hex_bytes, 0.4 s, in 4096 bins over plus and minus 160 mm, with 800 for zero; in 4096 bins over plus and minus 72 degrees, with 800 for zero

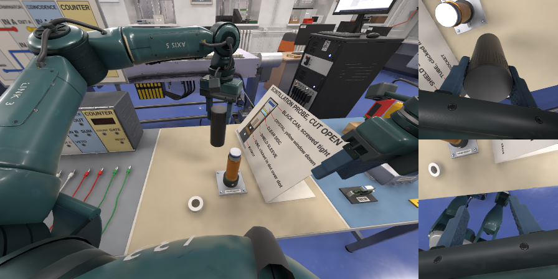R 244 229 165, -25 96 14, 96 23 15, 60. L 31 245 390, 0 100 0, -89 0 45, 54. Base. Head 18 41. Camera 499, 0 66 75, 100 0 0

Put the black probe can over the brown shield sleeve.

80080080080080080074F8FF65762F8037FF3B99CB800800800800800
